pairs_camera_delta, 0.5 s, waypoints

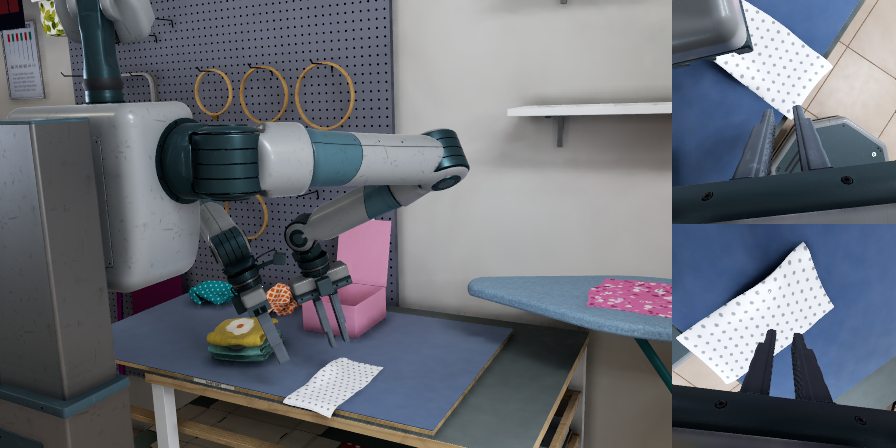R 6 258 1483, 29 93 24, 91 -34 23, 20. L -117 280 1416, 40 90 18, 21 11 -97, 23. Base. Camera 657, -4 -98 -20

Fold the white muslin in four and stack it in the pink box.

R: position x=+0 y=+37 z=-69 rotation rx=+4.0 ry=-28.3 rz=-2.8 | L: position x=+8 y=+37 z=-6 rotation rx=+18.9 ry=+20.0 rz=+10.1 grip=+7 | base forward=+0 left=+0 turn_left=+0.0
